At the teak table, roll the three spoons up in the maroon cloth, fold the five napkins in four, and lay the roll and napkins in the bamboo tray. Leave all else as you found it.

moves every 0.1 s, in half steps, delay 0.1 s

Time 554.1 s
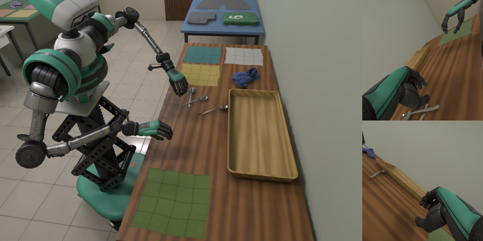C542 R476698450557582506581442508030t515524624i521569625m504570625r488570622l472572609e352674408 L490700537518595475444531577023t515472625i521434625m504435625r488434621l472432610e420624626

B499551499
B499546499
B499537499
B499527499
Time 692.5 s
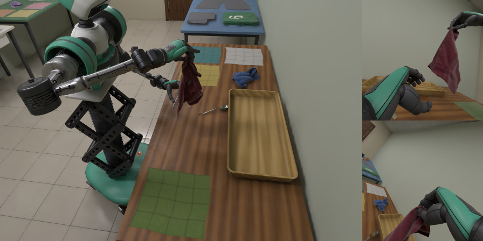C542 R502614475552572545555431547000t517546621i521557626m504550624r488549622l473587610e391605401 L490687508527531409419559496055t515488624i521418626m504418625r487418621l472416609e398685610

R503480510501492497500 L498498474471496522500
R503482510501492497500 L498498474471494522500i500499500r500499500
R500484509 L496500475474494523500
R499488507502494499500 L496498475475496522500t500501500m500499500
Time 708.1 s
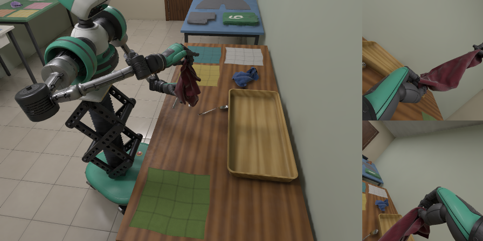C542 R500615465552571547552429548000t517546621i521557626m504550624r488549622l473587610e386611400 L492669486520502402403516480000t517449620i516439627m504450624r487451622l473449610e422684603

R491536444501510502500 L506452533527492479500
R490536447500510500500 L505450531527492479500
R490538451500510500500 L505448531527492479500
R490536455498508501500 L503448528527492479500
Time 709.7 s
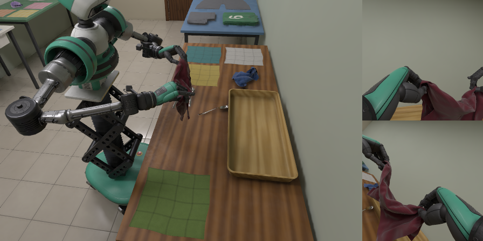C542 R497642445562571535562429534000t517546621i521557626m504549623r488549622l473587610e371625401 L496633497553546428431572495000t517449620i516439627m504450623r487451622l473449610e453658612

R500534509498506501500 L501448481525494483500e507528435
R500534509498506501500e501512502 L502448483525494483500e483562416
R502534508500508500500 L503452485523492483500e481558411
R501530506502508499500 L503454485522492482500e494528424
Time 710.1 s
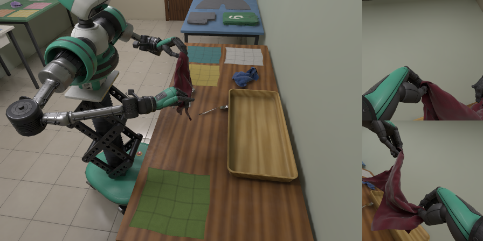C542 R497649446563571531564430532000t517546621i521557626m504549623r488549622l473587610e371627401 L496623494561550439440580506000t517449620i516439627m504450623r487451622l473449610e455661600

R500532509500506500500 L502456483520492483500e505506436
R500528509500506500500 L502458483519494485500e511492447
R500526509500506500500 L503462485518494486500e514486457
R499522507 L502466487516496487500e514484466
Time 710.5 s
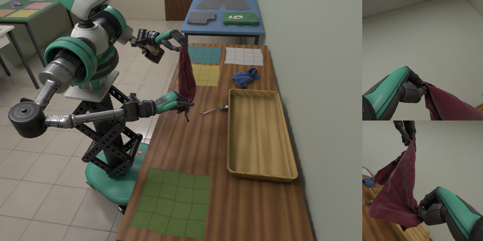C542 R497655448565571528565429528000t517546621i521557626m504549623r488549622l473587610e371629401 L498614491570551450449585515000t517449620i516439627m504450623r487451622l473449610e456664587

R501518506500504500500 L502472490512496489500e510486472
R502514504 L500476491509498491500e509486477
R500510504 L499484494508498494500e508490485
R499506503500502500500 L500490496e506494490
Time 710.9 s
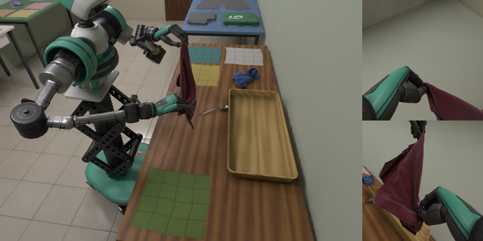C542 R497659449565571526566429526000t517546621i521557626m504549623r488549622l473587610e372630401 L498608489575550457455586522000t517449620i516439627m504450623r487451622l473449610e458661581

Le502496495
L500496500
R500500500
hold
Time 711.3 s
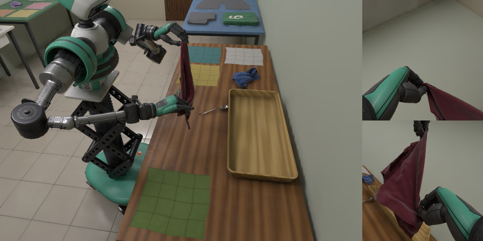C542 R497660449566571526566429525000t517546621i521557626m504549623r488549622l473587610e372630401 L498607488576550458456587524000t517449620i516439627m504450623r487451622l473449610e459660579

hold
hold
hold
hold
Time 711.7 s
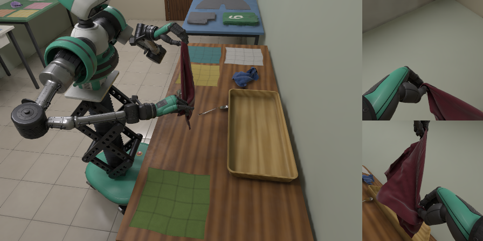C542 R497660449566571526566429525000t517546621i521557626m504549623r488549622l473587610e372630401 L498607488576550458456587524000t517449620i516439627m504450623r487451622l473449610e459660579

hold
hold
hold
hold
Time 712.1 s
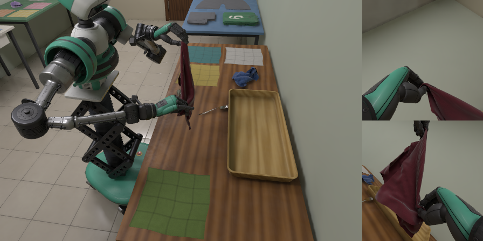C542 R497660449566571526566429525000t517546621i521557626m504549623r488549622l473587610e372630401 L498607488576550458456587524000t517449620i516439627m504450623r487451622l473449610e459660579

hold
hold
hold
hold
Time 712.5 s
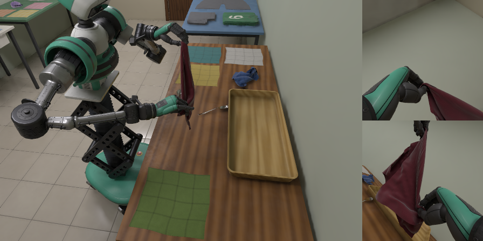C542 R497660449566571526566429525000t517546621i521557626m504549623r488549622l473587610e372630401 L498607488576550458456587524000t517449620i516439627m504450623r487451622l473449610e459660579

hold
hold
hold
hold
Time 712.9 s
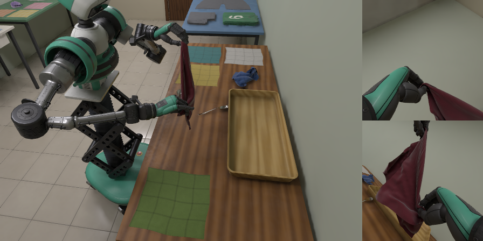C542 R497660449566571526566429525000t517546621i521557626m504549623r488549622l473587610e372630401 L498607488576550458456587524000t517449620i516439627m504450623r487451622l473449610e459660579

hold
hold
hold
hold
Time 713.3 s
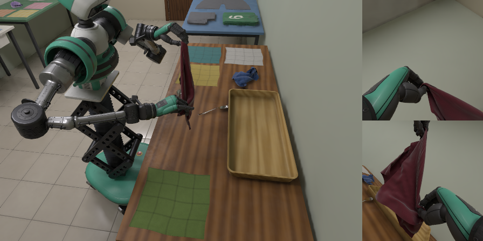C542 R497660449566571526566429525000t517546621i521557626m504549623r488549622l473587610e372630401 L498607488576550458456587524000t517449620i516439627m504450623r487451622l473449610e459660579

hold
hold
hold
hold
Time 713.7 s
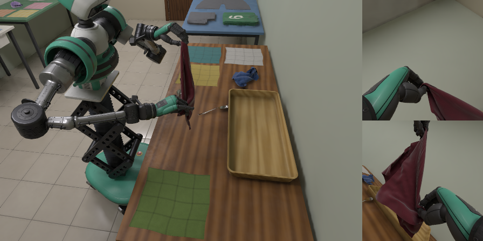C542 R497660449566571526566429525000t517546621i521557626m504549623r488549622l473587610e372630401 L498607488576550458456587524000t517449620i516439627m504450623r487451622l473449610e459660579

hold
hold
hold
hold
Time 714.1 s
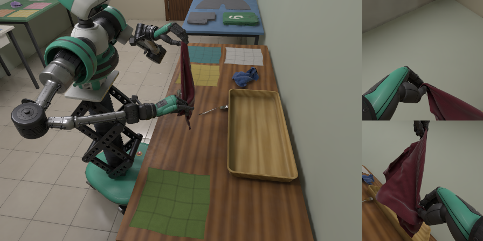C542 R497660449566571526566429525000t517546621i521557626m504549623r488549622l473587610e372630401 L498607488576550458456587524000t517449620i516439627m504450623r487451622l473449610e459660579

hold
hold
R501500502t501519490i499482492l499500500
R500500504498500501500t500510495i499488495m500500499r499503500l500491502
R501502506t498494501i499499498m500509501r499510500l500483501
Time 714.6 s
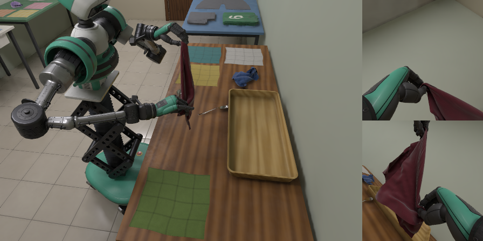C542 R497660449566571526566429525000t517546621i522557626m504549623r488549622l472587610e372630401 L498607488576550458456587524000t517449620i516439627m504450623r487451622l473449610e459660579

R500504509497500504500t497490503i498501499m500508502r499508500l501476499
R502502508497500504500t497482503i499506499m500514502r500509500l502488497
R502502508498500505500t498488503i500505501m500507501r500505500l501494498
R503500505t500489501i500508501m500508500r501510500l500505499
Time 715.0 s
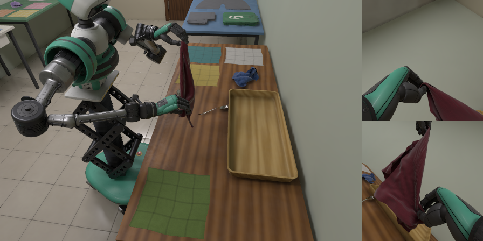C542 R498661450564573525568431527006t515537624i521558625m504558625r487557622l473564610e374626400 L498607488576550458456587524000t518449620i516439627m504450623r487451622l473449610e459660579

R500502504500500504500t500498500i500503500m500502500r500505500l499502500
R496500497500500504500t501494500i500507500m500506500r500509500l499507500
R490496489503498505500t500499500i500501500m500501500r500502500l500502500
R480490479505498504500t500494500i500506500m500506500r500507500l500507500
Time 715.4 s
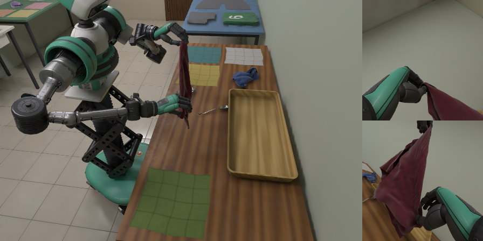C542 R498662451562575525570433527022t515528624i521565625m504565625r487566622l472568609e376623400 L498607488576550458456587524000t518449620i516439627m504450623r487451622l473449610e459660579

R474488473506498503500t500499500i500501500m500502500r500501500l500502500
R468488469509498504500t500493500i500507500m500507500r500507500l500507500
R468484469513496502500t500498500i500502500m500501500r500501500l500501500
R469490476513496504500t500493500i500507500m500506500r500506500l500506500
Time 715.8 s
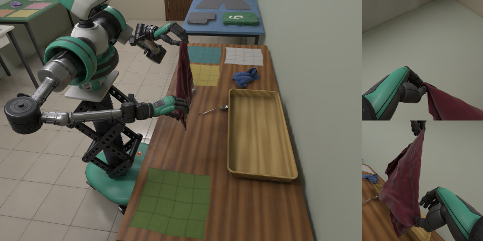C542 R493659447560575529571434525031t515524625i521570625m504570625r487571622l472573609e369624401 L498607488576550458456587524000t518449620i516439627m504450623r487451622l473449610e459660579

R473492483513498502500t500499500i500501500m500501500r500501500l500501500
R476498488513500504500t500493500i500506500m500507500r500507500l500506500e471524513
R480500492515502503500t500499500i500501500m500502500r500502500l500501500
R482504496518504504500t500495500i500505500m500505500r500505500l500505500
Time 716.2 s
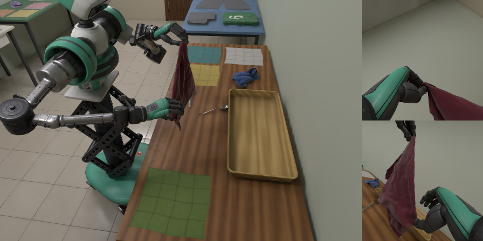C542 R487658443557573537572434520041t515519625i521575625m504575625r487575622l472577609e361627404 L498607488576550458456587524000t518449620i516439627m504450623r487451622l473449610e459660579

R480506497521506505500t500499500i500501500m500501500r500501500l500501500e478522514
R480508497523508506500t500496500i500503500m500503500r500503500l500503500e473532518
R480510497525508505500t500498500m500501500r500501500e473538521
R480510497527510504500t500498500i500502500m500502500r500502500l500502500e472538524
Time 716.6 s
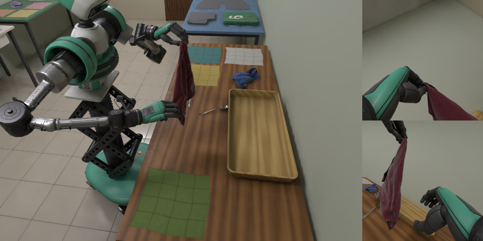C542 R483659442556570544575434508048t515515625i521578625m504579625r487579622l472581610e356633406 L498607488576550458456587524000t518449620i516439627m504450623r487451622l473449610e459660579

R478512498530512505500t500499500l500502500e470532525
R478512498531514507500t500499500i500501500e467532528
R478514498531514507500t500499500i500501500m500501500r500501500e469536532
R480514497532514506500e470536534
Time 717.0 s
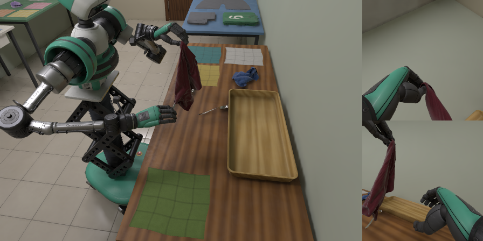C542 R479661441558562553577438489052t515513625i521580625m504581625r487581622l472584610e350640411 L498607488576550458456587524000t518449620i516439627m504450623r487451622l473449610e459660579

R481516499534516505500t500499500i500501500r500501500e471534535
R481518499535516507500e471530535
R479518499535516507500i500501500m500501500l501501500e471526535
R481516499532516506500e471524535
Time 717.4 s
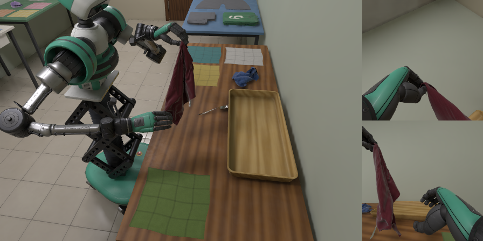C542 R476664441561552559578446467053t515512625i521581625m504581625r487582622l472584610e344647419 L498607488576550458456587524000t518449620i516439627m504450623r487451622l473449610e459660580

R482518500532518506500t500499500r500501500e474522536
R482518500532518506500
R482518500535516507500i500501500m500501500
R482516500532516506500
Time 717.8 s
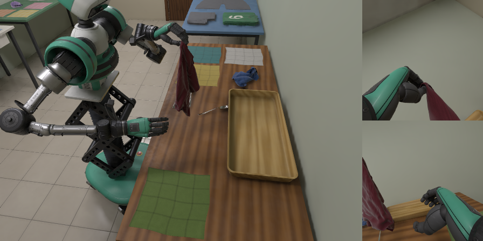C542 R472667441567540562574460447055t515512625i521582625m504582625r487582622l473585610e338651426 L498607488576550458456587524000t518449620i516439627m504450623r487451622l473449610e459660579

R485516501531516507500t500499500r500501500l500501500
R485514501528514506500
R487514500528514506500i500501500
R487514500527514504500
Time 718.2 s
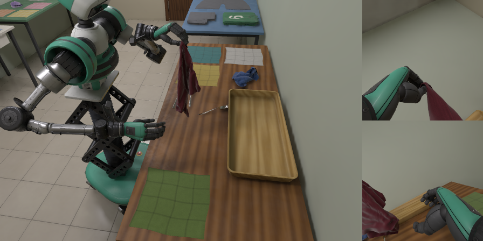C542 R469669441572530563569476432056t515511625i521583625m504583625r487583622l473586610e334652430 L498607488576550458456587524000t518449620i516439627m504450623r487451622l473449610e459660579

R489512501524512503500t500499500m500501500r500501500
R490510503520510503500
R492510502518508504500i500501500l500501500
R494508501515508503500
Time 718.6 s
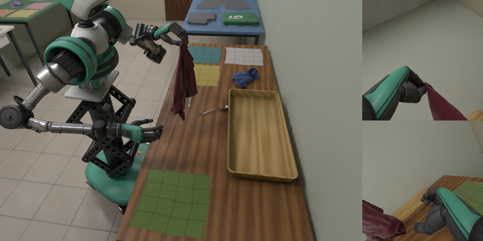C542 R467672441577521561563491423058t515511625i521583625m504583625r487584622l473586610e332653435 L498607488576550458456587524000t518449620i516439627m504450623r487451622l473449610e459660579

R494506501513506502500t500499500m500501500
R496504500508504503500
R498502501505502502500
R498500501
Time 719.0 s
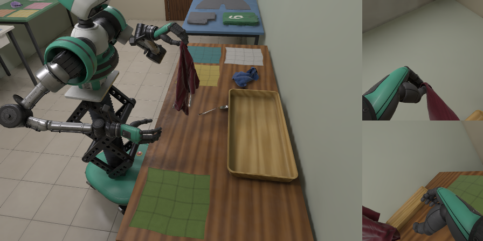C542 R466673441579518559560499420059t515510625i521584625m504584625r487584622l473587610e330652436 L498607488576550458456587524000t518449620i516439627m504450623r487451622l473449610e459660579

hold
R500500500
hold
hold
